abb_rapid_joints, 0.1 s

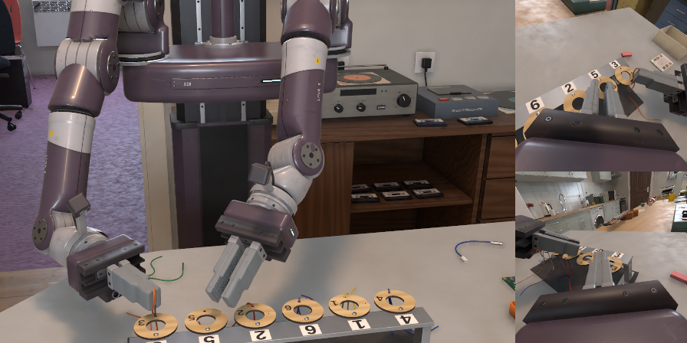R joints 18 69 66 17 -59 -70 -155, 621 -185 881, 81 58 -6, 59 -81 0, 0. L joints -19 56 51 37 -48 -26 -148, 639 -91 887, 62 -56 -55, -67 -74 0, 14. Torso joints 772. Base. Camera 1310 -164 1303, -92 16 -35, 17 98 0
T_ROB_R: MoveAbsJ [18.3,68.8,65.7,16.5,-59.2,-70.4,-155.4], vmax, fine, tool0;
T_ROB_R: g_MoveTo 0.0;
T_ROB_L: MoveAbsJ [-19.4,55.8,50.7,36.7,-47.5,-25.9,-148.4], vmax, fine, tool0;
T_ROB_L: g_MoveTo 14.0;
Set_torso [772.3];
Set_base [0.0,0.0,0.0];

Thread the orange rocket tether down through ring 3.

T_ROB_R: MoveAbsJ [18.4,70.5,64.6,16.0,-59.3,-70.4,-155.4], vmax, fine, tool0;
